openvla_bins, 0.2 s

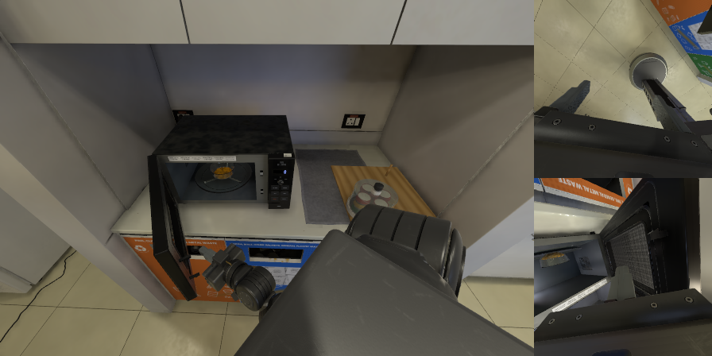R -191 223 585, -80 -20 57, -58 52 -62, 0. L -444 292 77, 0 77 64, 88 -30 36, 110. Base. Head -48 40. Camera 1593, 0 -77 -64

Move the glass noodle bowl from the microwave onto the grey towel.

132 107 154 121 150 139 75 128 128 128 128 128 128 255 128 128 128 128 128
